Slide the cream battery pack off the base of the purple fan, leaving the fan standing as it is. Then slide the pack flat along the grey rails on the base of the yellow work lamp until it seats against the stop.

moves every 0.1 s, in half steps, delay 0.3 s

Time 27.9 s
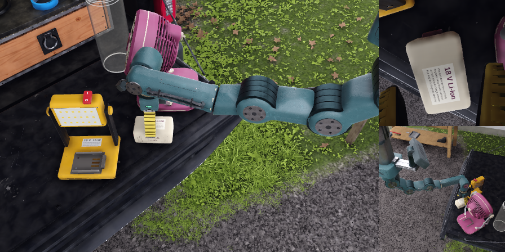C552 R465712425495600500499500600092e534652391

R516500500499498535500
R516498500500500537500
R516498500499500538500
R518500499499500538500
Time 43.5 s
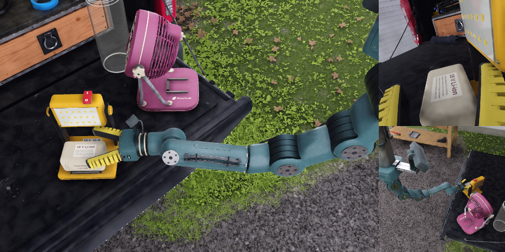C552 R425703395400506499499501600081e555689377

R500502500500500500500
hold
hold
R503506501501500497500
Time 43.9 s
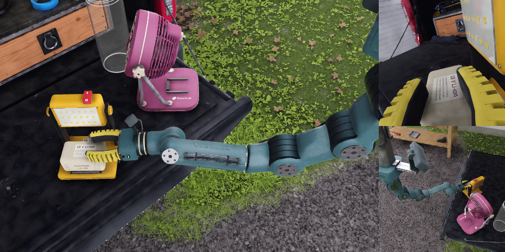C552 R425703394400506498498500600043e555689377

R504512500500500493500
R504518500499500491500
R504516500499500491500
R507524500499500491500
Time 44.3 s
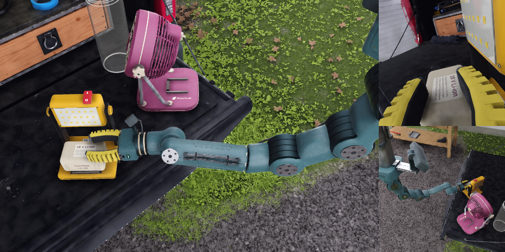C552 R425703395400507498498500600043e555689377

R509530499500500488500
R512536500500500488500
R513542499500500488500
R514542501500500488500
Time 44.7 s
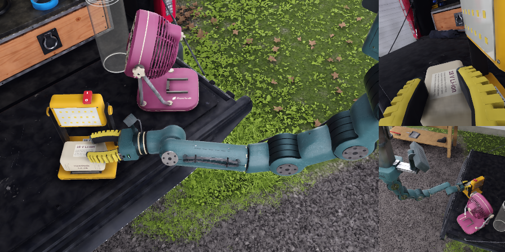C552 R425704395401511498498500600043e555688377

hold
hold
R509528499500500493503
R507514500500500496506
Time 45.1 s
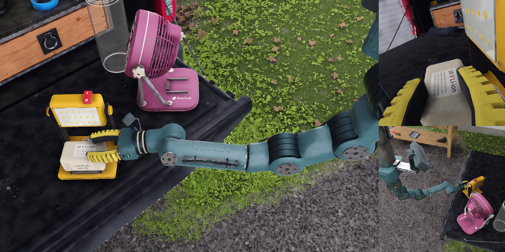C552 R425704395401515499498500600043e555687377

R519498501
R534482499501500497507
R557474499
R571474499500500500506
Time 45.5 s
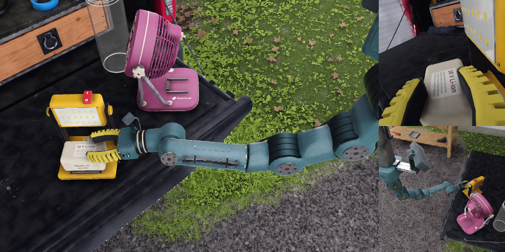C552 R425704395401515499499500600047e555687377

R580480498500500496500
R575478498500500496500
R556480498500500496500
R540488498
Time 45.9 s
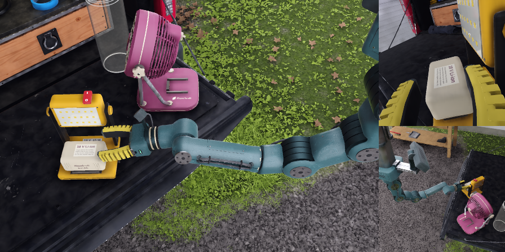C552 R436700395401517499499500600062e566691376

R521492500
hold
hold
hold
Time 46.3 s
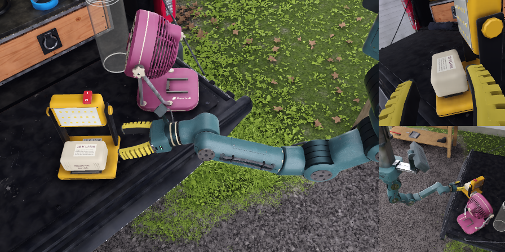C552 R449696394402520499499500600063e578693375

hold
hold
hold
hold
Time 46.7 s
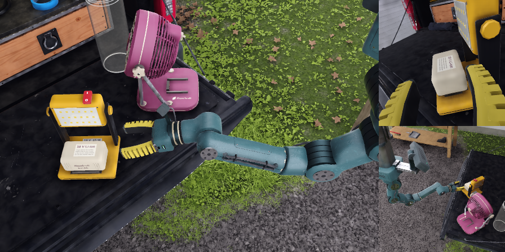C552 R450696394402520499499500600063e579694375

hold
hold
hold
hold
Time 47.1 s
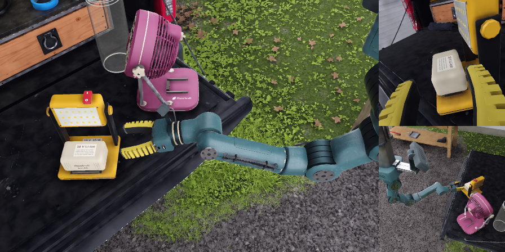C552 R450696394402520499499500600063e579694375

done
